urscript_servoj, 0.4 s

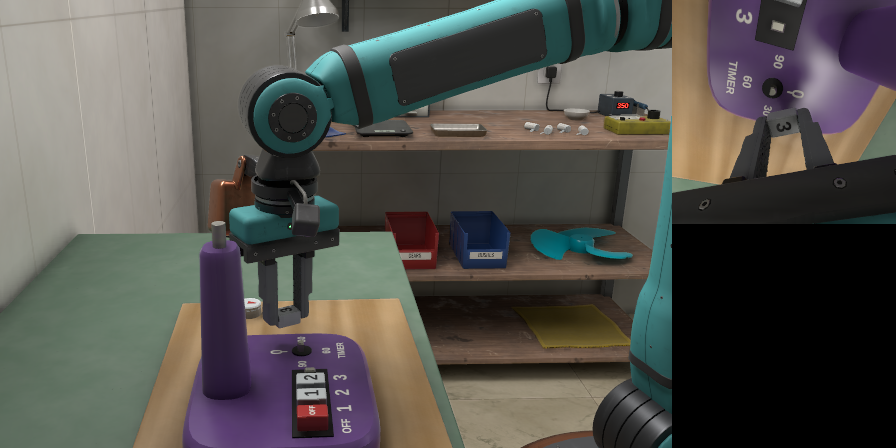R joints 10 -5 110 0 74 74, 594 -95 89, 1 -1 -100, 99 10 1, 28. Camera 846 565 425, -41 -86 -32, -90 43 0
servoj([0.1737, -0.0820, 1.9208, -0.0080, 1.2912, 1.2981])
rq_move(191)

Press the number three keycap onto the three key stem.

servoj([0.0342, -0.0861, 1.9306, 0.0005, 1.2922, 1.8937])
rq_move(255)
